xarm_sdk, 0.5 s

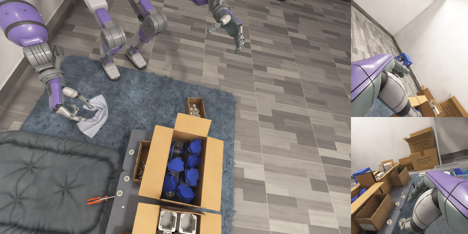R 440 -358 403, 65 48 -60, 66 -74 12, 22, tips 15 21 124, 16 72 125, 6 44 74, -10 40 66. L 526 160 565, 43 -90 -6, -90 -43 2, 96, tips 15 12 123, 21 -106 124, 4 -106 125, -13 -107 122. Camera 795 -353 970, -27 38 -89, 61 78 15
right.set_servo_cartesian([439.9, -358.1, 403.3, 168.9, -52.6, 50.2])
right.set_gripper_position(195)
right.move_thumb(15.1, 20.8, 124.2)
right.move_index(15.6, 71.8, 125.1)
right.move_middle(6.0, 43.7, 74.3)
right.move_ring(-10.0, 40.5, 66.1)
left.set_servo_cartesian([526.4, 159.6, 565.4, 159.6, -86.2, -43.9])
left.set_gripper_position(850)
left.move_thumb(15.0, 12.0, 123.1)
left.move_index(21.1, -105.6, 124.2)
left.move_middle(4.0, -106.2, 125.3)
left.move_ring(-12.6, -106.9, 121.5)

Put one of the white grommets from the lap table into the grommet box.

right.set_servo_cartesian([532.8, -320.1, 392.3, 173.8, -31.8, 44.6])
right.set_gripper_position(178)
right.move_thumb(14.6, 22.0, 124.5)
right.move_index(14.4, 71.6, 125.0)
right.move_middle(6.1, 43.4, 74.6)
right.move_ring(-9.9, 40.2, 66.0)
left.set_servo_cartesian([526.4, 159.7, 565.4, 159.7, -86.2, -44.0])
